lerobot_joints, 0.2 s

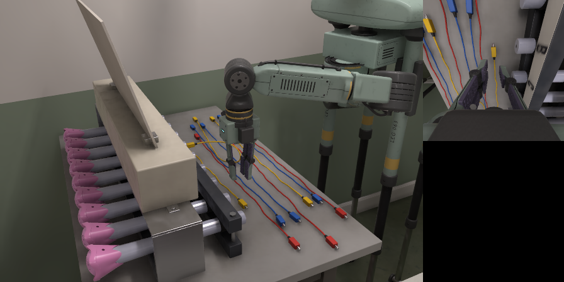R joints -62 109 81 94 -109 -97 -113, 728 103 93, 0 0 -100, 98 -21 0, 23. Torso joints 592. Base. Camera 1235 771 600, -48 -75 -45, -83 56 -4
{"j1.pos": -61.6, "j2.pos": 108.6, "j3.pos": 80.7, "j4.pos": 94.2, "j5.pos": -109.4, "j6.pos": -97.2, "j7.pos": -113.2, "grip.pos": 19, "t1.pos": 592.0, "forward.pos": 0.0, "left.pos": 0.0, "turn_left.pos": 0.0}

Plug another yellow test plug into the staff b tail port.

{"j1.pos": -62.6, "j2.pos": 106.8, "j3.pos": 82.6, "j4.pos": 95.3, "j5.pos": -107.4, "j6.pos": -95.3, "j7.pos": -115.9, "grip.pos": 19, "t1.pos": 591.8, "forward.pos": 0.0, "left.pos": 0.0, "turn_left.pos": 0.0}
